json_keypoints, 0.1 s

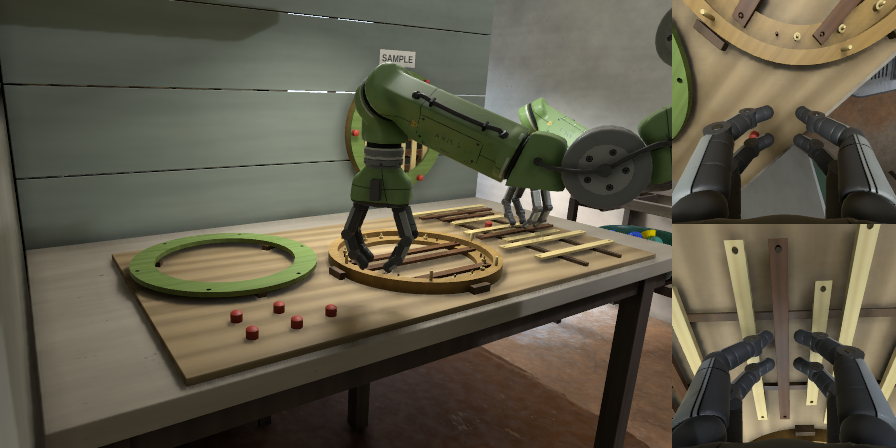R 240 -523 46, 0 0 -100, -58 82 0, 22, tips 18 -19 147, 18 19 146, -18 19 146, -18 -19 146. L 612 -39 92, 0 0 -100, -97 25 0, 24, tips 18 20 147, 18 -20 146, -18 -19 146, -18 20 146. Base. Camera 636 739 350, 6 -97 -25, -100 -7 3
{"right": {"points": [240.2, -522.9, 166.3, 252.7, -539.8, 46.3, 228.3, -505.2, 46.3], "thumb": [18.3, -19.3, 146.5], "index": [18.4, 19.1, 146.3], "middle": [-18.4, 18.7, 146.2], "ring": [-18.4, -19.3, 146.3]}, "left": {"points": [611.8, -38.7, 211.5, 590.7, -33.2, 91.5, 632.8, -44.2, 91.5], "thumb": [18.4, 19.8, 146.8], "index": [18.4, -19.7, 146.4], "middle": [-18.4, -19.4, 146.2], "ring": [-18.4, 19.8, 146.3]}, "base": [0.0, 0.0, 0.000]}

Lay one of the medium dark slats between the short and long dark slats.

{"right": {"points": [241.1, -523.9, 155.9, 253.6, -541.7, 36.0, 229.3, -507.2, 35.8], "index": [18.4, 18.5, 146.4], "middle": [-18.4, 18.3, 146.3], "ring": [-18.4, -18.9, 146.2]}, "left": {"points": [612.0, -39.0, 211.4, 590.8, -33.4, 91.4, 633.0, -44.4, 91.4], "thumb": [18.4, 20.3, 146.6], "index": [18.4, -19.4, 146.3], "middle": [-18.4, -19.3, 146.3], "ring": [-18.4, 20.4, 146.3]}, "base": [0.0, -0.1, 0.000]}
